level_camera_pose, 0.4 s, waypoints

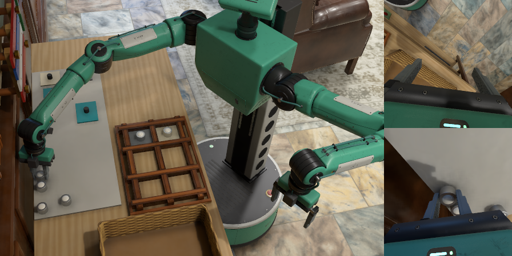R -487 1383 1011, -2 99 -14, 99 0 -12, 34. L 341 1135 729, 0 100 0, 70 0 -72, 110. Base. Camera 2195, 4 74 67, 100 -5 0
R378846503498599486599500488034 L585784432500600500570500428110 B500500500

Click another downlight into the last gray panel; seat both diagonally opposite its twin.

R379835510499599486600500495000
